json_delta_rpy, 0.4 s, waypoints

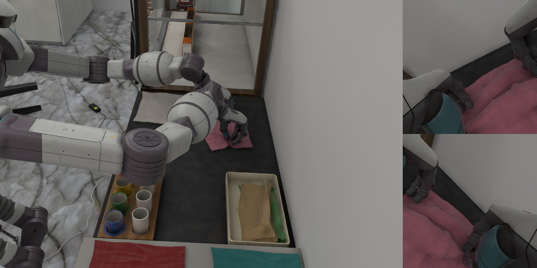R 912 63 21, 1 0 -100, 99 14 1, 0, tips 22 50 152, 30 67 155, 6 63 153. L 905 240 21, 0 0 -100, -100 1 0, 50, tips 21 -22 153, 30 -93 155, 6 -93 154. Base. Camera 483 -1104 927, 21 79 -58, 97 -22 5

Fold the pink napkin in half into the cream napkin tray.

{"right": {"position": {"x": 0.0, "y": -0.3, "z": -1.5}, "thumb": {"thumb_x": 2.5, "thumb_y": 22.7, "thumb_z": -9.2}, "index": {"index_x": -0.6, "index_y": -17.3, "index_z": -7.4}, "middle": {"middle_x": 0.4, "middle_y": -5.7, "middle_z": -2.9}}, "left": {"position": {"x": 0.1, "y": 0.1, "z": -0.2}, "grip": 0.32, "thumb": {"thumb_x": 0.0, "thumb_y": -4.7, "thumb_z": 0.0}, "index": {"index_x": 0.0, "index_y": 8.1, "index_z": 0.0}, "middle": {"middle_x": 0.0, "middle_y": 8.1, "middle_z": 0.0}}}
